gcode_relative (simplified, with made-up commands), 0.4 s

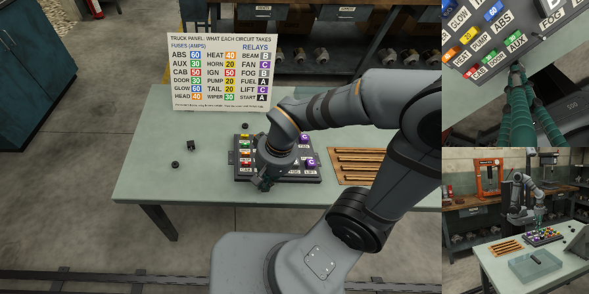R 319 41 40, 1 0 -100, 11 -99 0, 12. Base. Head 2 54. Camera 13 171 646, 59 2 -81, 3 -100 0

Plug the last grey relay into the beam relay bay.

G91 G1 X-14.6 Y-19.7 Z-0.1 A0.1 B-0.1 C-10.6 S12.5
